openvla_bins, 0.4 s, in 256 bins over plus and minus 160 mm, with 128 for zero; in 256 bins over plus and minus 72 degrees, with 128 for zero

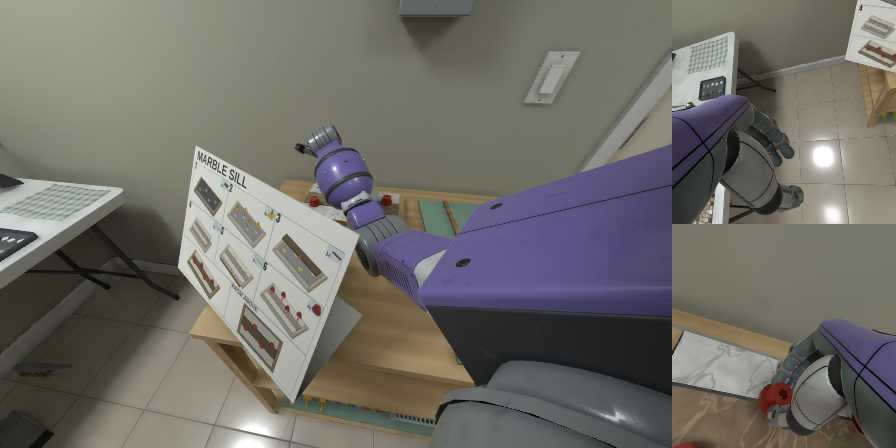R 16 -113 746, 0 75 66, 54 -55 63, 17, tips 14 30 124, 24 62 125, 6 62 125, -10 41 57. L -538 18 16, 14 94 30, 30 25 -92, 30, tips 15 -24 125, 23 -69 125, 6 -69 125, -10 -40 66. Base. Head -49 41. Camera 459, 0 -75 -66

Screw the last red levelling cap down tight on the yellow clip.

128 128 128 128 131 130 6 128 128 128 128 128 128 128 128 128 128 129 127 128 128 128 128 128 128 79 128 128 128 128 128 128 128 128 128 128 128 128 128 128 128 128 128
